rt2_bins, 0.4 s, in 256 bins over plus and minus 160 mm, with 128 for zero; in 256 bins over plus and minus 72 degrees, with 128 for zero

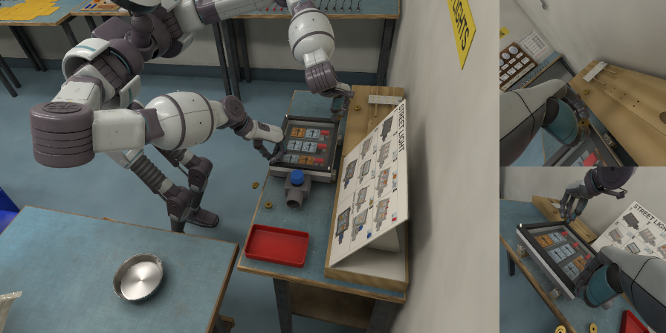R 621 -127 924, 0 0 -100, 89 46 0, 0, tips 29 53 150, 33 69 154, 8 63 150. L 778 150 923, 0 0 -100, -13 -99 0, 15, tips 21 -39 152, 34 -74 154, 9 -75 154. Base. Camera 991 -910 1769, -35 61 -71, 91 39 -12

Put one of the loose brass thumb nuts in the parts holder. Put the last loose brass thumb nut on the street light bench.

0 128 128 128 128 128 128 192 126 116 131 128 137 130 128 137 130 128 128 128 128 128 128 255 128 128 128 128 129 128 128 128 128 128 128 128
